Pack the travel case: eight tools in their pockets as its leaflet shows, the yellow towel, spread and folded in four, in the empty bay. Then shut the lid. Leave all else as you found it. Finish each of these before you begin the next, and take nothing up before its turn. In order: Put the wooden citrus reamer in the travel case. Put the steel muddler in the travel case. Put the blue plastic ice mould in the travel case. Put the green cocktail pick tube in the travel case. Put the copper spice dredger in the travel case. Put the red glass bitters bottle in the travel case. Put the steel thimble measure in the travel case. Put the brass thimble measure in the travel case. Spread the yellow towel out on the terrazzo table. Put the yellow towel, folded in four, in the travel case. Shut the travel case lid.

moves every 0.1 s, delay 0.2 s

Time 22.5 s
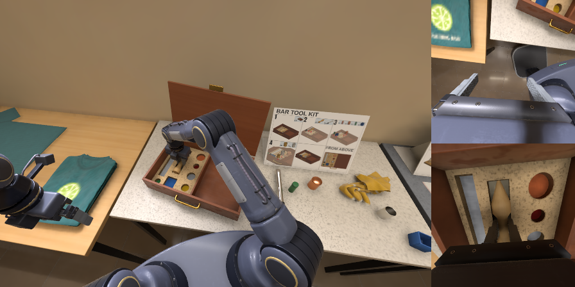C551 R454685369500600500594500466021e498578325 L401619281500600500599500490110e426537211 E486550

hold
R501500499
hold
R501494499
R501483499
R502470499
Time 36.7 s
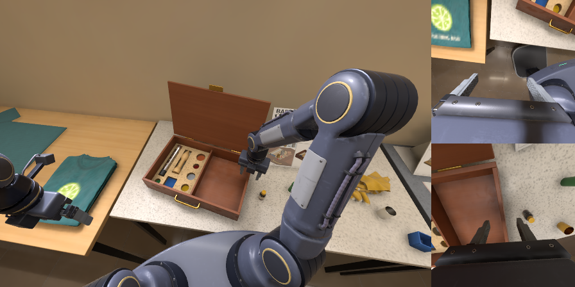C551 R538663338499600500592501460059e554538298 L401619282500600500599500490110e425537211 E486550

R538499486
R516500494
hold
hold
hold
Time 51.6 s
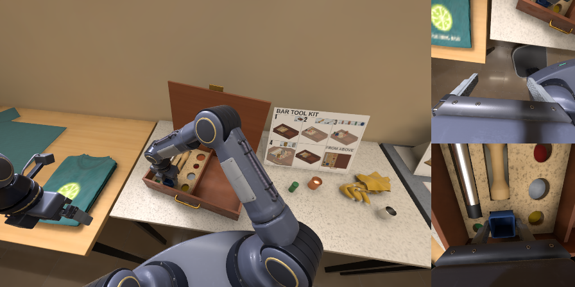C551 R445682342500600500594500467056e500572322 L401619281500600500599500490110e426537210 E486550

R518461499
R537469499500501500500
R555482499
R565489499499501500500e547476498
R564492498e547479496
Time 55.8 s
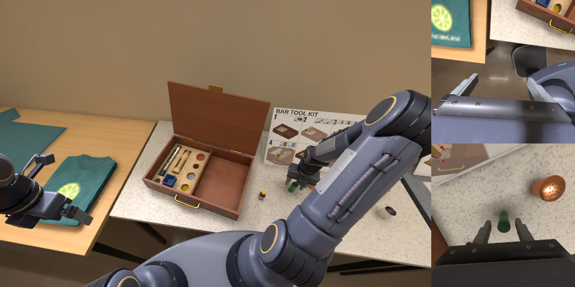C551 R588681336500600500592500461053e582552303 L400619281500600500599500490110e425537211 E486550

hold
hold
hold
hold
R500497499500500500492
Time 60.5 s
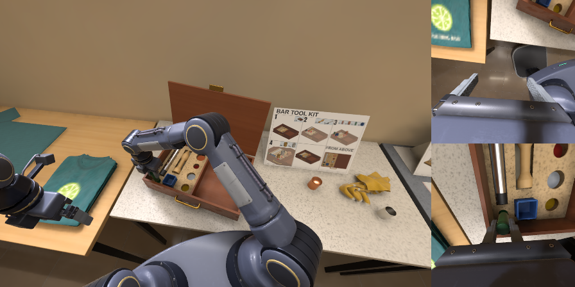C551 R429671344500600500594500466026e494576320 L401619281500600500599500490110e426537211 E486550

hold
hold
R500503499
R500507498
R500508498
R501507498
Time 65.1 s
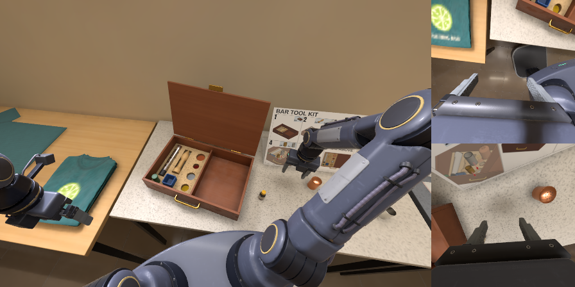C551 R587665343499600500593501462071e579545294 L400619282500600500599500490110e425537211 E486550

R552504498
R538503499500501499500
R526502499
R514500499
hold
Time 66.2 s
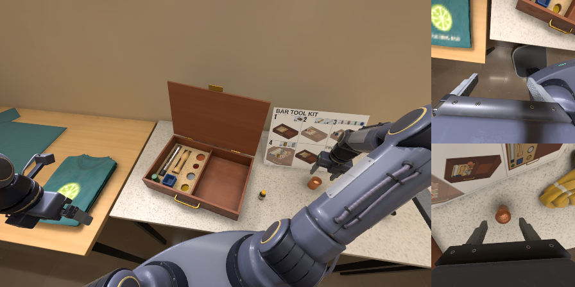C551 R616667342500600499592500461071e589552295 L400619282500600500599500490110e425537211 E486550

hold
hold
R499508498
R498518497501500501500
R499526497
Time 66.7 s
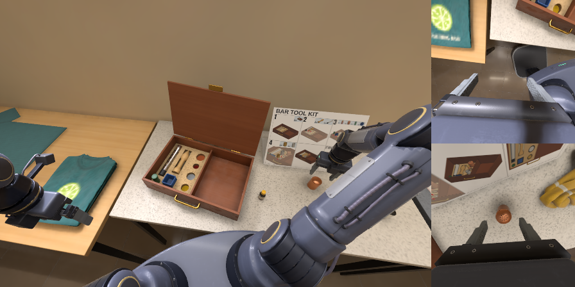C551 R615668342500600500592500461071e589552295 L400619282500600500599500490110e425537211 E486550

R499528498
R499526499
R499521499500500499466
R500511499
hold
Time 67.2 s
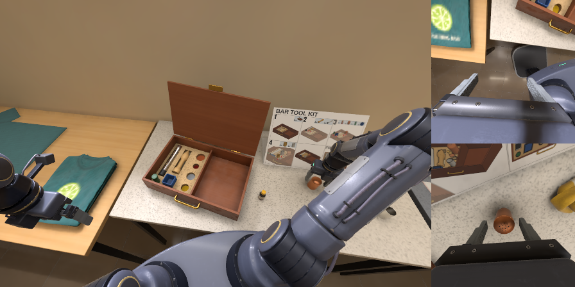C551 R615683341500600500592500461071e594560302 L400619281500600500599500490110e425537211 E486550

R500499499
hold
hold
hold
hold
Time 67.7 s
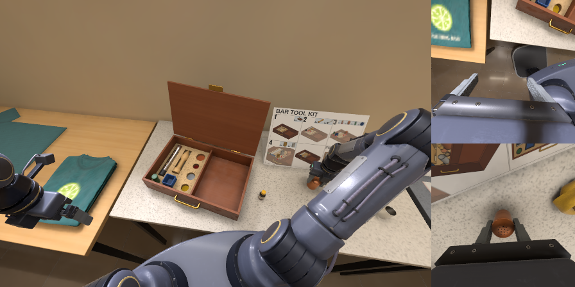C551 R615684341500600500592500461044e594560302 L400619282500600500599500490110e425537211 E486550

R499497499
R498488500
R495477500
R482470502
R467468504
R453471506
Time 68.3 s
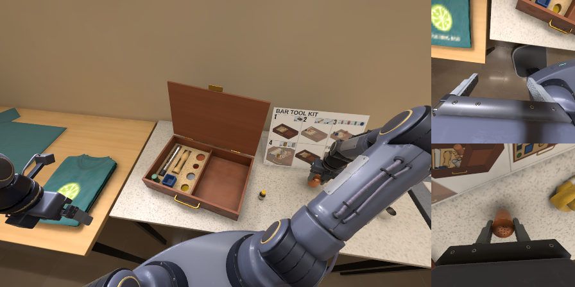C551 R613677342500600500592500461044e592557300 L400619281500600500599500490110e425537211 E486550

R444477507500499501500
R439480508
R439480509
R441481509500499500500
R441481510e487493499
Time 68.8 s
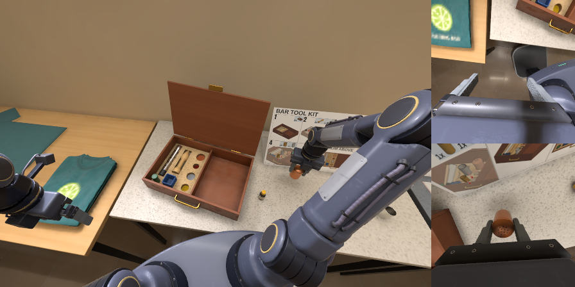C551 R582663346500600500593500462044e578545295 L400619282500600500599500490110e425537211 E486550

R439481512
R440482513
R440484515500499501500
R439486517
R440490519
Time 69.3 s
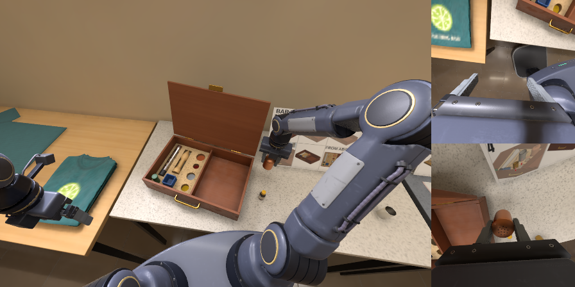C551 R550654353500600500593500463044e570543298 L401619282500600500599500490110e425537211 E486550

R440494520500499500500
R440497521
R441500521
R441503522501499501500
R441506522
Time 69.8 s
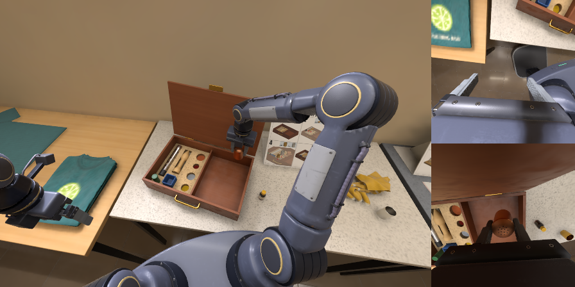C551 R517651364500600500593500464044e556548313 L401619281500600500599500490110e425537211 E486550

R441507521e464523529
R444509521500499500500
R447515520
R455521517
R472528511
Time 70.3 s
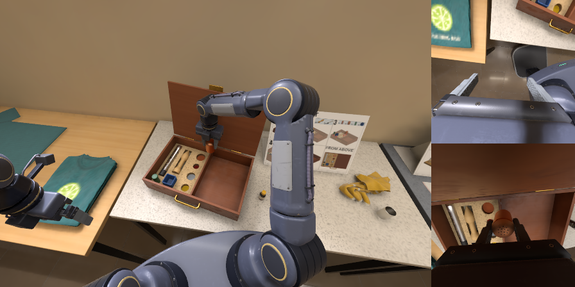C551 R486656375500600499594499466044e536561327 L401619281500600500599500490110e425537210 E486550

R488533505
R498531501501499501500
R501525500
R502513499
hold
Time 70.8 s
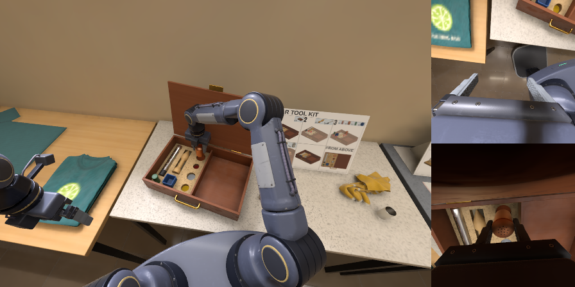C551 R478671379500600500594500467044e527570333 L401619281500600500599500490110e426537210 E486550

hold
hold
R501499500
hold
hold
hold
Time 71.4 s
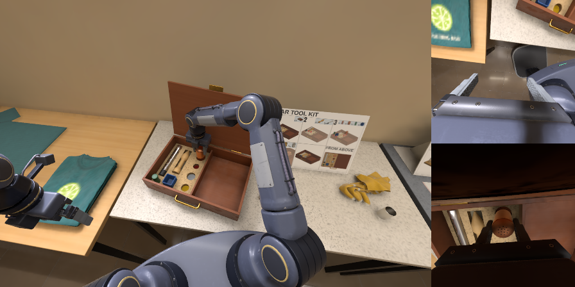C551 R478673379500600500594500467044e527572334 L401619281500600500599500490110e425537210 E486550

hold
hold
R501499499
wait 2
R502503499
R502508499
R501510499
R501508500
R501507500
R501506499
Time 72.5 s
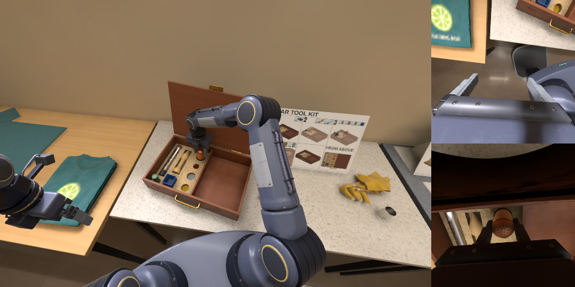C551 R479676379500600500594500467044e526573335 L401619281500600500599500490110e425537210 E486550

R501504499
hold
hold
hold
R499503499
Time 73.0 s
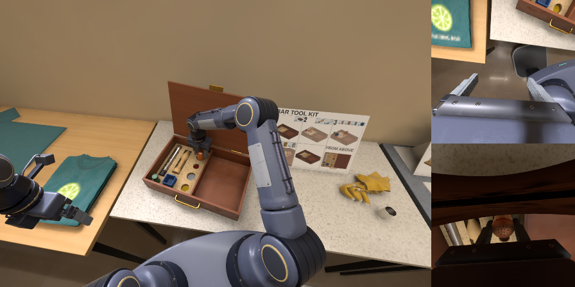C551 R479679379500600500594500467044e526575335 L401619281500600500599500490110e426537210 E486550

R499507499500500500510
R500506499500500500507
hold
hold
R500497499
R500488499
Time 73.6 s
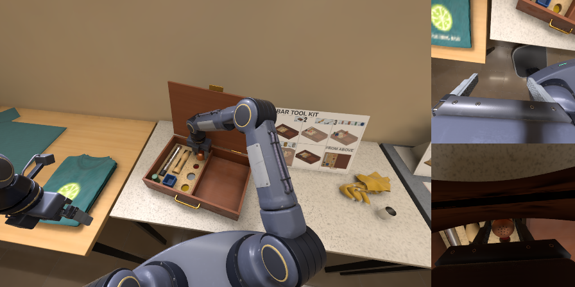C551 R478682379500600500594500467051e525576336 L401619281500600500599500490110e426537210 E486550

R502476498e508488495
R509465493e515478490
R519461487500499500500e521471485
R532468475500497500500e530466480
R544479466500496500500
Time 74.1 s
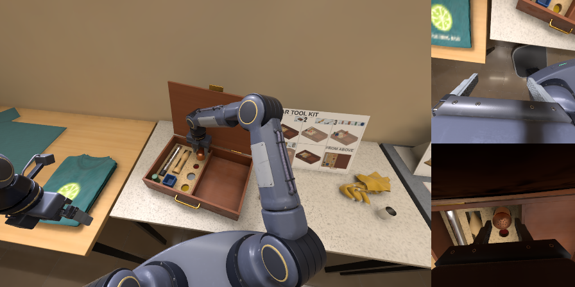C551 R480672377500600500594500467051e529570333 L401619281500600500599500490110e426537210 E486550

R551484462500496500500
R553486461499496500503
R552489462499496499500
R554491461499496499500
R554495462500496500500
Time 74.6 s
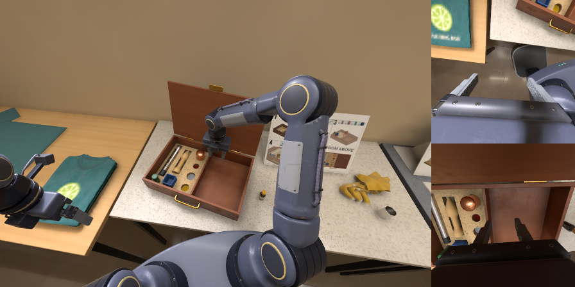C551 R502660361499600501596501473051e547552320 L401619281500600500599500490110e425537211 E486550

R554499462500496500500
R552505462499496499500
R551511462499496499500
R546516464500497500500
R539517468500497500500
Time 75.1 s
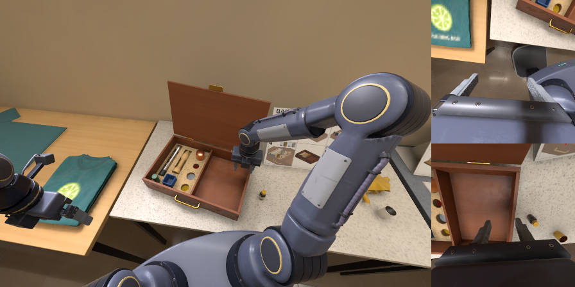C550 R531659341500600501598500480054e564542300 L401619282500600500599500490110e425537211 E486550

R530514475
R521510483499498499500
R511505491
hold
hold
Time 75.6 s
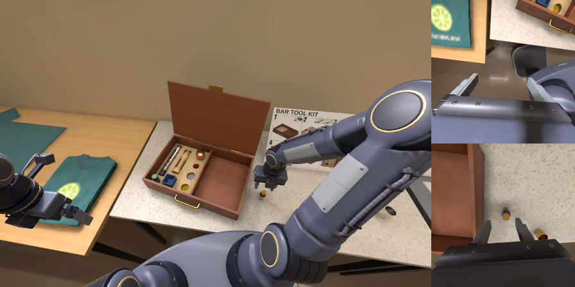C550 R550667326500600500599500486054e570540293 L400619282500600500599500490110e425537211 E486550

hold
R500500499
R500502499
R501511501501500501500
R502521502
R502528501e498515532
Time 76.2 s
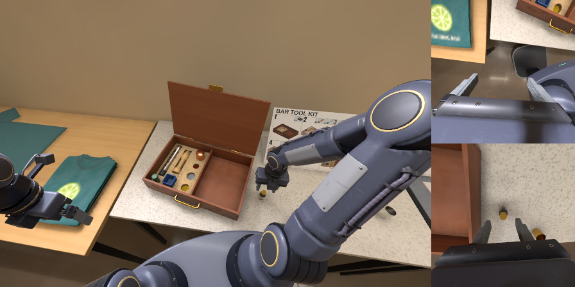C550 R550667325501600500599499486054e570540293 L401619282500600500599500490110e425537211 E486550

R500530501e494518536
R500528500
R500523499500500500466
R500512499
hold
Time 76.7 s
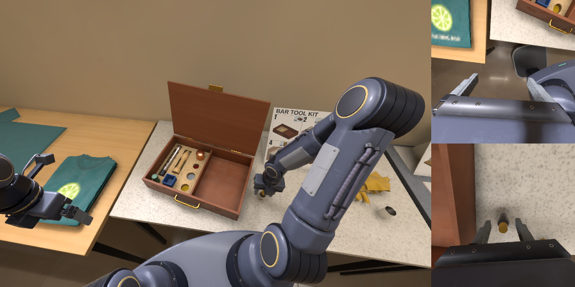C551 R551682326500600500599501486054e567548309 L401619281500600500599500490110e425537211 E486550

hold
hold
hold
hold
hold
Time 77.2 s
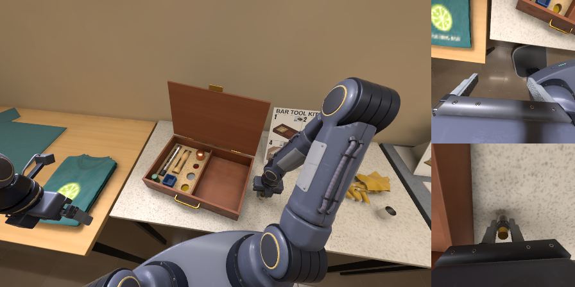C551 R551685326500600500599500486027e565550313 L401619282500600500599500490110e425537211 E486550

R500498499
R500488500500500500504
R499475501
R493461505500501500500
R485452509500502500500
R474450516500503500500
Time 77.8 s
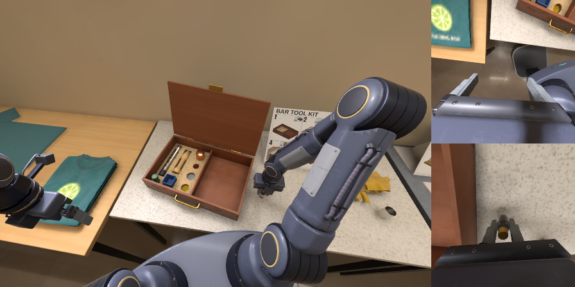C551 R550678327500600500599500486027e568547307 L400619281500600500599500490110e425537211 E486550

R463454523500504500500
R452466529500504500500
R445479532500504500500
R443492531500504501500
R441499531500505501500
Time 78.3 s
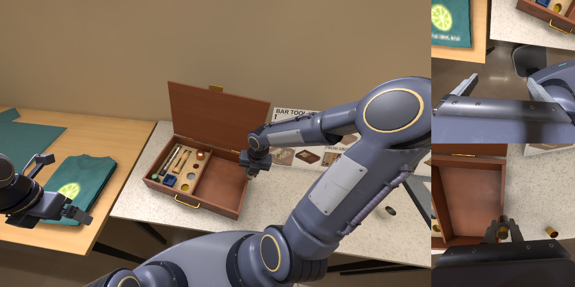C550 R532655339500600500598500480027e567540295 L401619282500600500599500490110e425537211 E486550

R440503530500504500500
R439504528501504500500e464520537
R438505526501504501500e462521532
R440506525501504501500e459522528
R443509523501504501500
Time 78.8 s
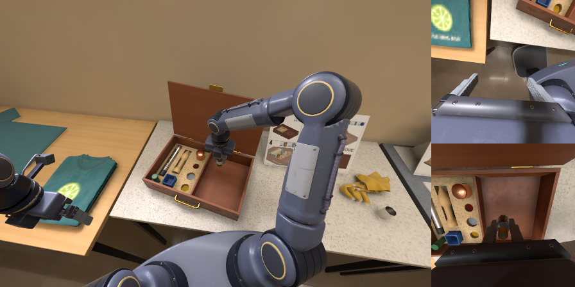C551 R499656354500600500596500472027e550548315 L401619281500600500599500490110e425537211 E486550

R448515520501503500500
R467525513501502500500
R483533507
R495533503
R500527500
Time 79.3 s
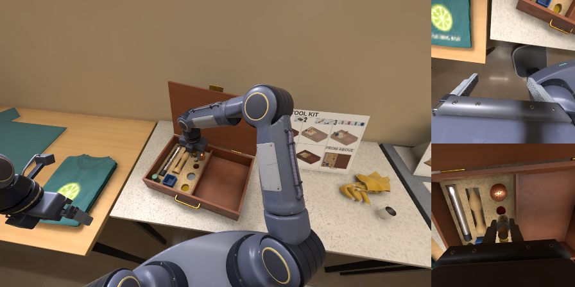C551 R474667365500600500594500466027e527564328 L401619281500600500599500490110e426537210 E486550

R502514499
hold
R501499499
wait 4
R501504500
R501508500
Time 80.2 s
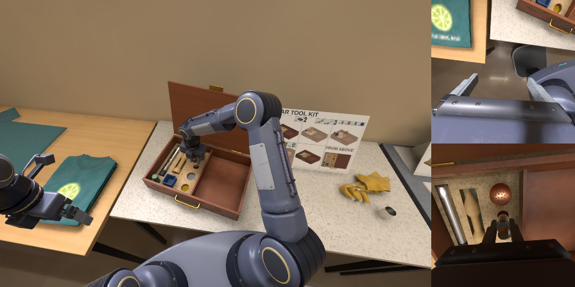C551 R473675365500600501594500466027e525567330 L401619281500600500599500490110e425537210 E486550

R501509500
R501508500
R501507500
R501506499
R501504499
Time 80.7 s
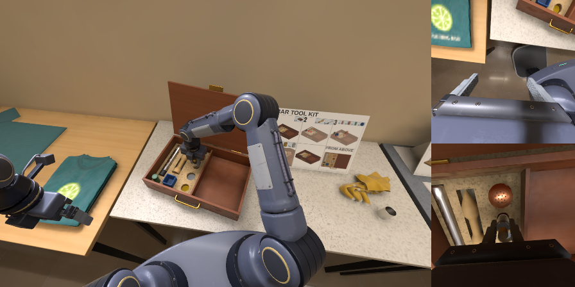C551 R473679365500600501594500466027e523569332 L401619281500600500599500490110e426537210 E486550

hold
hold
hold
R501502500
R501506499500500500510
R502505499500500500507
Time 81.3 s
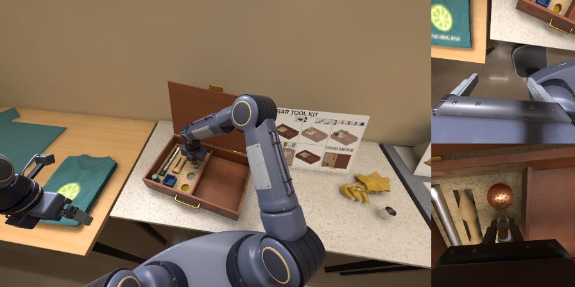C551 R473681365500600501594500466027e523570332 L401619281500600500599500490110e425537210 E486550

hold
hold
hold
R500500499
R500498499
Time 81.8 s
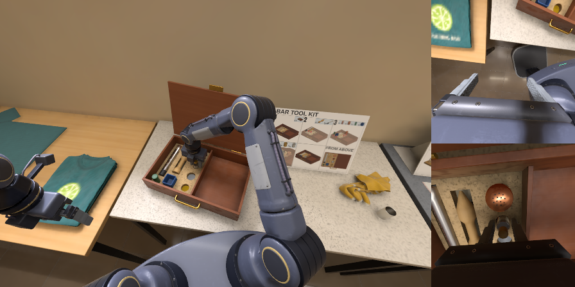C551 R474683365500600501594500466034e522571333 L401619281500600500599500490110e425537210 E486550

R500488499
R502476499
R508465498e517481491
R518462495500501500504
R537471490
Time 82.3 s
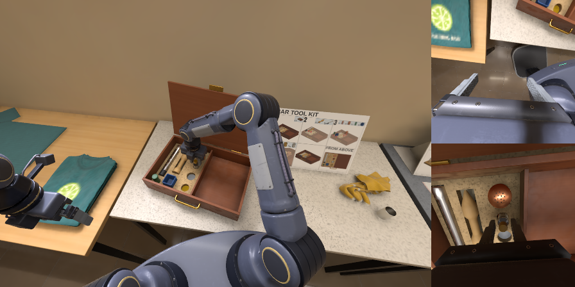C551 R474676365500600501594500466034e524568331 L401619281500600500599500490110e426537210 E486550

R553486485499500500507
R562493483
R562495483500501500510
R562495482
R561495482500500500511
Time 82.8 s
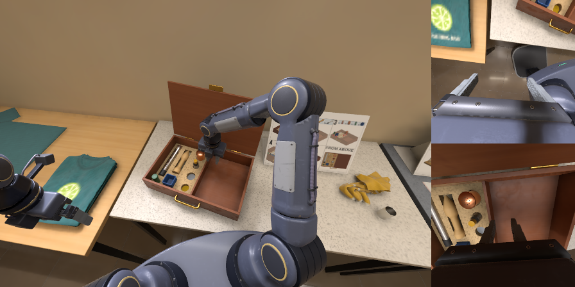C551 R498665359500600500594500466034e541555323 L401619281500600500599500490110e425537210 E486550

R562496483e539488476
R562496483499501500503
R561496483
R563496482500501499503
R561496482
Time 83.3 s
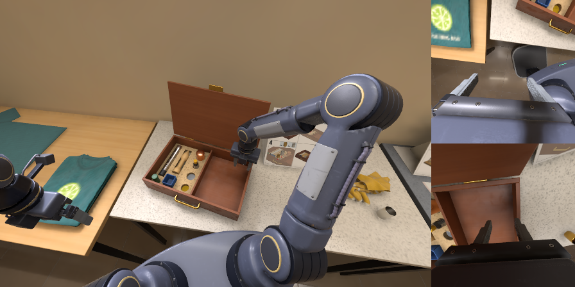C551 R531663350499600500593501464050e562547310 L401619281500600500599500490110e425537211 E486550

R561496482500500500503
R562497482
R563497482499501499503
R561498483
R561498483500500500503
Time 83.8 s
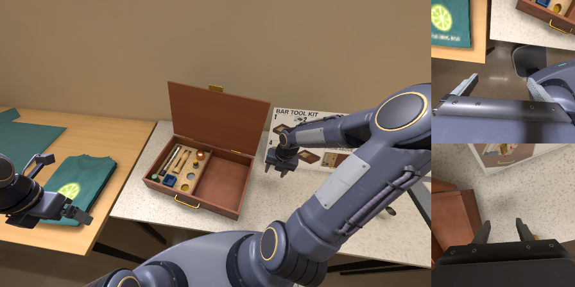C550 R565662341499600500593501464059e574542293 L400619282500600500599500490110e425537211 E486550

R561499482500500500500
R561500482
R561502481
R561503481500500499503
R560504482500501499500
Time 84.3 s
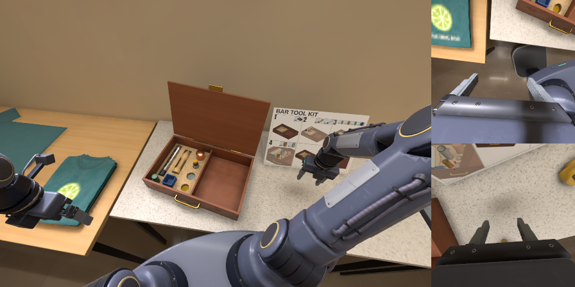C550 R602662331499600500593501463062e581543286 L400619282500600500599500490110e425537211 E486550

R561504481
R560505480
R561505480e526519499
R561505480
R561505480500501500500
